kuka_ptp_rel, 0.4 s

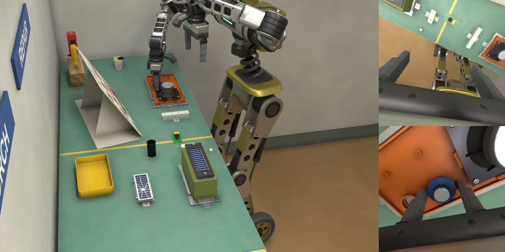R joints 54 67 -83 121 -116 74 85, 327 -272 33, 0 0 -100, 49 87 0, 56. L joints 134 48 -105 112 123 -97 62, 356 190 385, 0 0 -100, 0 -100 0, 110. Torso joints 451. Base. Camera 1064 1606 1090, -37 -75 -54, -90 43 1

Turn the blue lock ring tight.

R: PTP_REL {A1 4.30, A2 -0.09, A3 -5.01, A4 -0.36, A5 0.95, A6 -1.55, A7 -44.69}
